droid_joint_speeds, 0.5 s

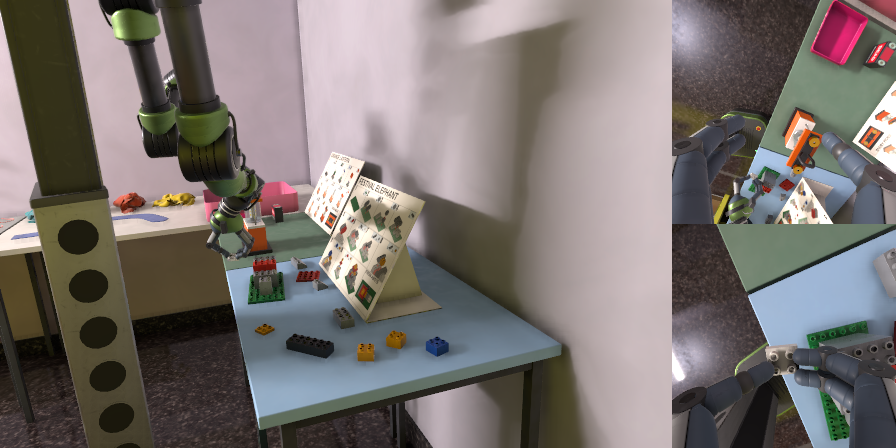R joints -60 8 69 43 -69 74, 249 219 74, 11 20 -97, 86 -51 0, 18, tips 0 -18 129, 12 17 130, -12 17 131. L joints 66 13 113 35 -102 134, 324 613 363, 0 0 -100, 100 8 0, 84, tips 0 51 146, 12 -50 147, -12 -50 147. Torso joints 830. Base. Camera -111 -1032 492, 47 84 -26, 86 -50 -6

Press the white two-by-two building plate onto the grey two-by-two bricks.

[-0.02, -0.08, 0.24, -0.65, -0.82, -1.21, 0.97, 0.000, 0.000, 0.000, 0.000, 0.000, 0.000, 0.000, -0.001, -0.003, 0.00, 0.00, 0.00, 0.00, 0.00, 0.00, 0.33, 0.000, 0.000, 0.000, 0.000, 0.000, 0.000, 0.000, 0.000, 0.000, 0.000, 0.000, 0.000, 0.000]
